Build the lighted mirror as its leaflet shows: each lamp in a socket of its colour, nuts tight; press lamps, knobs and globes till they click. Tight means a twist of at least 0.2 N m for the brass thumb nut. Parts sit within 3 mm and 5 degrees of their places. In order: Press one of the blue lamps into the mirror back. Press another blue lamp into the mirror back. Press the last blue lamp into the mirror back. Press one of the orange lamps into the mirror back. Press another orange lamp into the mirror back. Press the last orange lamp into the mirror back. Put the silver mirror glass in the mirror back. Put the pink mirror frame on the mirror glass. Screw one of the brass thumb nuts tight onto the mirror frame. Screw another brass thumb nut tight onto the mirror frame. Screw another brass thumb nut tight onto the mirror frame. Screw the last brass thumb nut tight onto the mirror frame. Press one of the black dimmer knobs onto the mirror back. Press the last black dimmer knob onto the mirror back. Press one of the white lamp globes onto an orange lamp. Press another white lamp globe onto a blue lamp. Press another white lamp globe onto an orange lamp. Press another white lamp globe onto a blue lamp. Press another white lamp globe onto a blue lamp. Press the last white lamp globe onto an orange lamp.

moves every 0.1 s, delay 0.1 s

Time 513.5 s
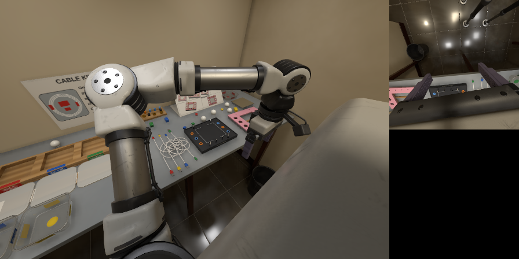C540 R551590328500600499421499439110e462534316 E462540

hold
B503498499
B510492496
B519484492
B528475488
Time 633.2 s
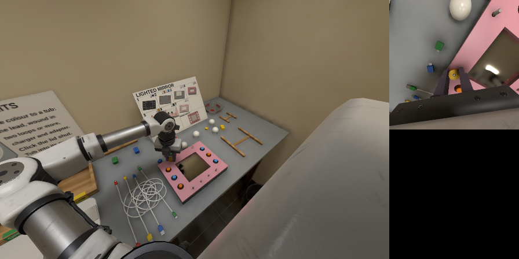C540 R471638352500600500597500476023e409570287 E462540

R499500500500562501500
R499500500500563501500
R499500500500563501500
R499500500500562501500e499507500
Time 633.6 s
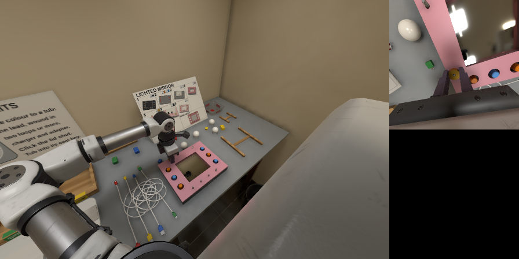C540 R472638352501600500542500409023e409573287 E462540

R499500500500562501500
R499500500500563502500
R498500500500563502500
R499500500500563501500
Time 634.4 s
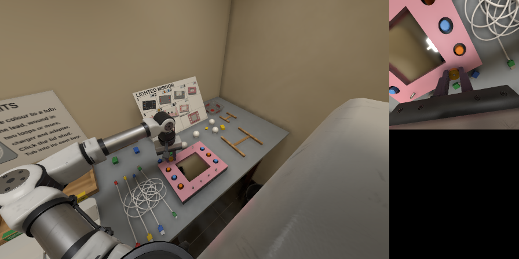C540 R472638352500600500402500478023e408577287 E462540

R499500501500550501500
R499500501500535501514
R499500501500516501509
R499500501500497501500
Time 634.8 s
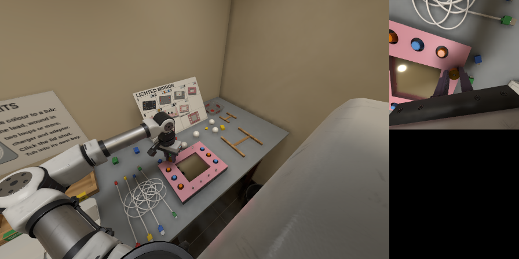C540 R471639352500600500408500540023e408579287 E462540

R499500501500471501500
R500501500500450500500
R501500500501439500500
R500500500501437500500
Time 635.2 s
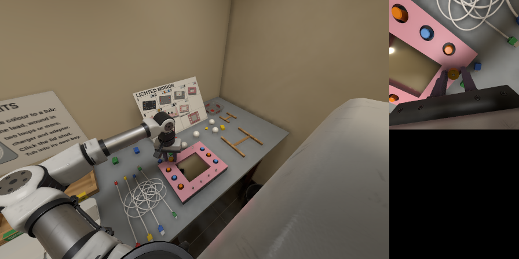C540 R471639352500600500400500494032e408578287 E462540

R500500500500438500500
R500500500500438499500e501499501
R500500500500438499500
R500500500501437499500
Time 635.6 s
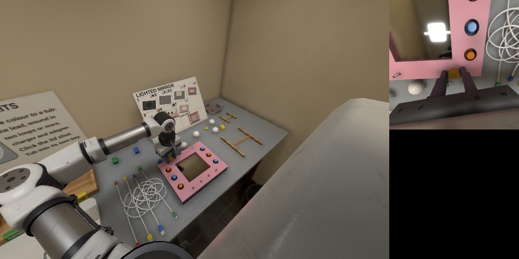C540 R471639352500600500442500419032e409576287 E462540

R500500500501437500500
R500500500500438500500
R500500500500438499500
R500500500500438499500
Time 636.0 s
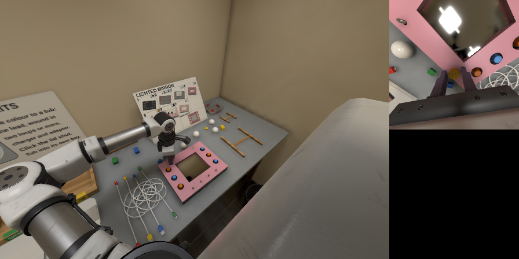C540 R471639352499600500527500404032e409574287 E462540

R500500499500438499500
R500500500501438500500
R500500500501437500500e501496500
R500500500500437500500
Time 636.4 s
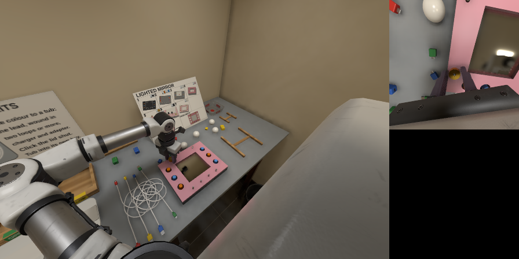C540 R471639352499600500592501460032e409571287 E462540

R500500500500438499500
R500500500500438499500
R500500500501438500500
R500499500500438500500
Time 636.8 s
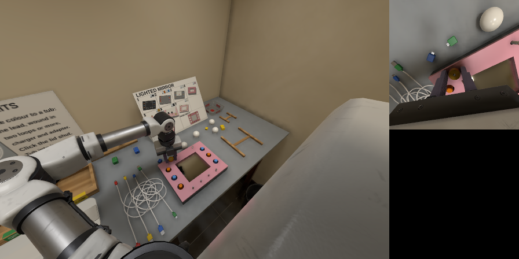C540 R471639352500600500589500546032e409569287 E462540

R501500500500438499500
R500500500500437499500
R500500500500438500500
R500499500500441500485e502492500
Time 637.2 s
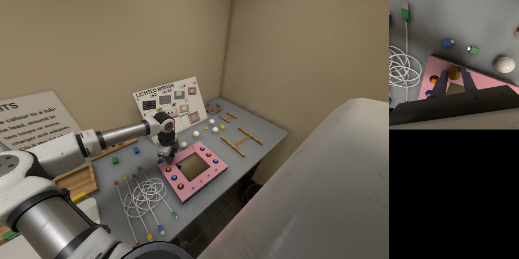C540 R471639352500600500520500598032e410565287 E462540

R500500500500458500500
R500500500500478500500
hold
R500500501500498500500
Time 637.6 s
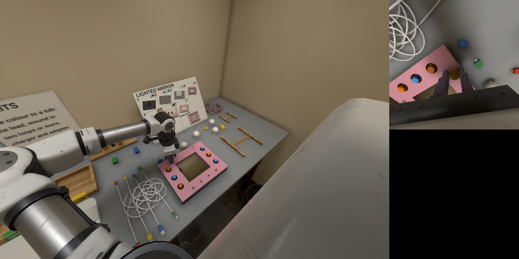C540 R471638352500600500469500595024e411562287 E462540

hold
hold
R500500501501501500490
hold
hold
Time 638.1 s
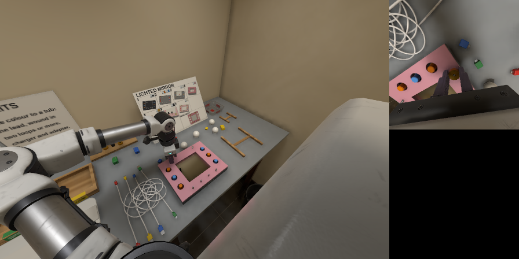C540 R471638352500600500469500595023e411562287 E462540

R500500501500519500500
R500500501500540500500
R500500501500554500500
R500500500500560500500
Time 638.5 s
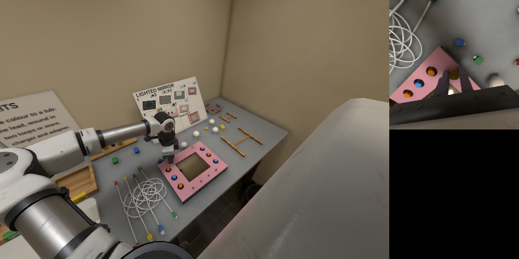C540 R471638352500600500495500600023e411563287 E462540

R500500500500562501500
R500500500500562501500e498512501
R500500500500563501500
R500500500500563501500
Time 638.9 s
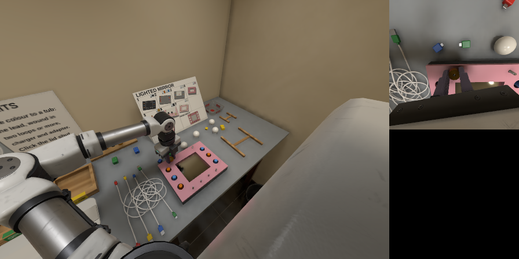C540 R471638352500600500572500569023e410567287 E462540

R500500499500562501500
R500500499499562501500
R499500499499563501500
R499500499499563501500
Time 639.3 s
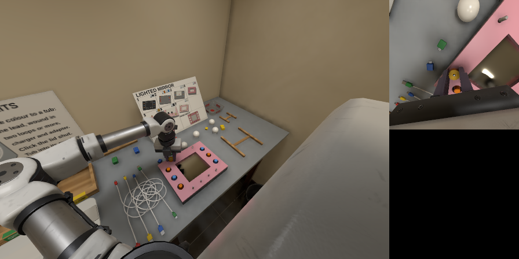C540 R472638352500600501599500487023e409570287 E462540

R499500499500562501500
R499500499500562501500e499508500
R499500499500563501500
R498500500500563501500
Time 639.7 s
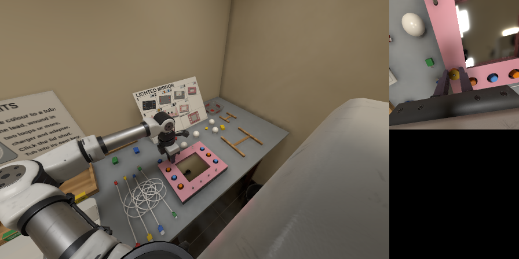C540 R472638352501600500552500415023e409573287 E462540

R498500500500563502500
R498500500500562502500
R498500500500562501500
R498500500500562501500
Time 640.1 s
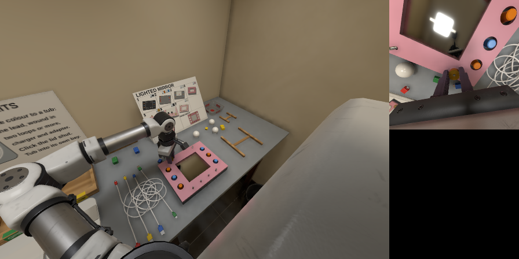C540 R472638352500600500466500406023e409575287 E462540

R498500501500563501500e500507501
R498500501500563501500
R499500501500562501500
R499500501500560501500
